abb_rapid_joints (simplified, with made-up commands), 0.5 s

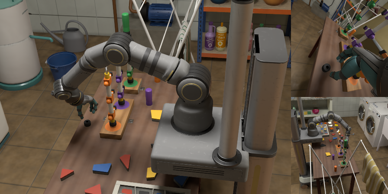R joints 2 59 -5 77 -33 64 138, 504 -146 67, 5 -3 -100, -52 -85 0, 42, tips 13 12 104, 21 67 105, 5 67 106. Torso joints 588. Base. Camera -20 1079 1069, 18 -79 -58, -98 -19 -4
MoveAbsJ [1.7,59.3,-5.3,76.9,-32.9,63.7,137.6], v10, fine, tool0;
g_MoveTo 42.1;
Set_thumb [12.8,12.1,104.3];
Set_index [20.5,66.8,105.4];
Set_middle [5.0,66.7,105.6];
Set_torso [588.0];
Set_base [0.0,0.0,0.0];

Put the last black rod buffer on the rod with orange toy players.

MoveAbsJ [2.0,65.0,-5.2,70.9,-29.6,66.9,141.2], v50, fine, tool0;
g_MoveTo 42.4;
Set_thumb [12.7,11.3,105.0];
Set_index [19.9,67.5,105.3];
Set_middle [4.9,66.8,105.6];
Set_base [0.0,-0.2,0.0];
